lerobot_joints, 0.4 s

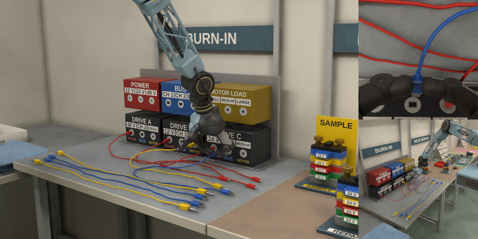R joints 27 74 19 75 -12 15 -115, 903 -176 902, 36 12 -93, -21 98 4, 8, tips 0 -18 157, 30 126 156, 0 14 160, -30 124 157. Torso joints 773. Camera -127 -1266 1330, 62 76 -20, 77 -63 -3
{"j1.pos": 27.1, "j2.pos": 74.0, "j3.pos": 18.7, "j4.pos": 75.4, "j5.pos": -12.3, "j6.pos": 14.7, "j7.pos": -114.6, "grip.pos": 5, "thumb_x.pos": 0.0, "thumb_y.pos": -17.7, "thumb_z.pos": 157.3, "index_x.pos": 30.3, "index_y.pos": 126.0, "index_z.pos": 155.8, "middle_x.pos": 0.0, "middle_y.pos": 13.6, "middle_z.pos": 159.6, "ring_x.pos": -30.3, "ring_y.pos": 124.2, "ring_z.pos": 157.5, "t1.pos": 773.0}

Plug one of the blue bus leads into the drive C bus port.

{"j1.pos": 26.1, "j2.pos": 75.3, "j3.pos": 18.2, "j4.pos": 72.3, "j5.pos": -12.2, "j6.pos": 15.9, "j7.pos": -113.8, "grip.pos": 0, "thumb_x.pos": 0.0, "thumb_y.pos": 0.3, "thumb_z.pos": 146.0, "index_x.pos": 30.3, "index_y.pos": 126.0, "index_z.pos": 155.8, "middle_x.pos": 0.0, "middle_y.pos": -14.2, "middle_z.pos": 140.7, "ring_x.pos": -30.3, "ring_y.pos": 125.8, "ring_z.pos": 155.8, "t1.pos": 773.0}
